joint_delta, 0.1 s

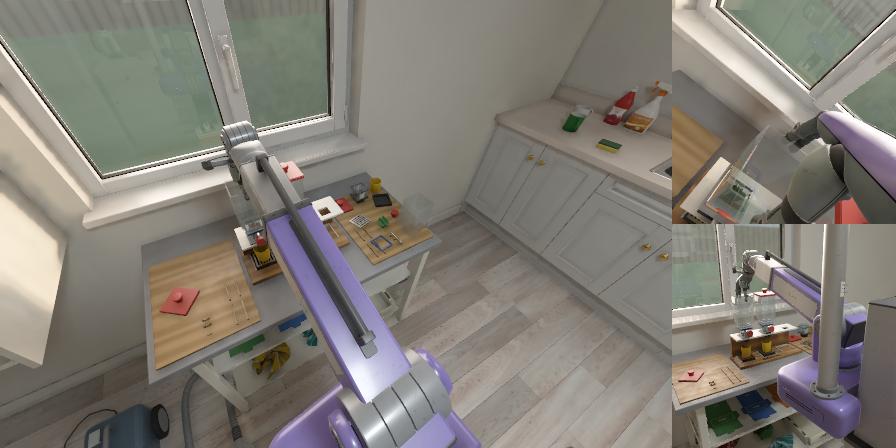R joints 3 108 111 -2 -71 4, 723 -24 377, 0 1 -100, 99 -11 0, 83, tips 16 -4 123, 24 95 122, 6 94 123, -8 29 64, -17 31 57. Torso joints 692. Base. Camera 22 124 874, 58 -41 -71, -58 -82 0

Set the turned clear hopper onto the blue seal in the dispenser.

R500498499502503500501t500499500i500500500m500501500l501500502 B500500500
